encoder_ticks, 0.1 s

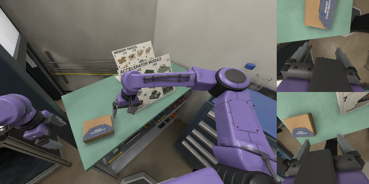R joints 111 33 79 110 -43 -85 90, 426 -14 988, -3 26 -97, 12 -96 -26, 94. L joints 154 78 37 129 -39 -102 -6, 385 279 989, 2 -14 -99, -99 -13 0, 94. Torso joints 708. Camera 130 -19 1427, 69 -17 -70, -24 -97 0
3306,2428,2951,3295,1562,1082,3073,94,3797,2934,2468,3515,1607,889,1983,94,708

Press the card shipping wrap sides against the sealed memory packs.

done
